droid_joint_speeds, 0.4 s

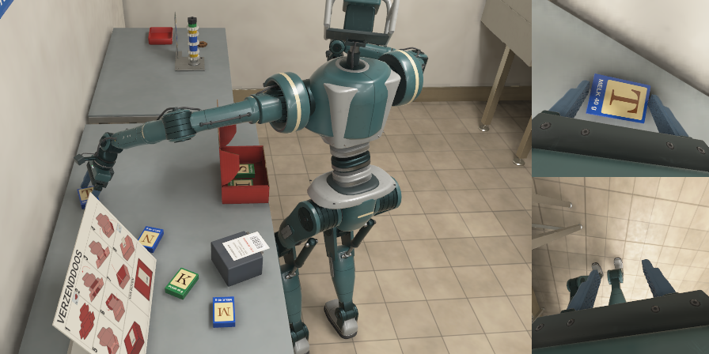R joints 66 51 -69 108 77 -98 54, 433 -234 913, -2 -1 -100, 0 -100 1, 65. L joints 75 89 -110 62 73 -46 77, 290 797 824, 3 51 -86, 100 -6 0, 92. Torso joints 392. Base. Camera -1179 937 1985, 69 -38 -61, -45 -89 4

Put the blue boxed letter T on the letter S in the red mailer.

[0.00, 0.00, 0.00, 0.00, 0.00, 0.00, 0.00, 0.40, 0.00, 0.00, 0.00, 0.00, 0.00, 0.00, 0.00, 0.22, 0.000, 0.000, 0.000, 0.000]
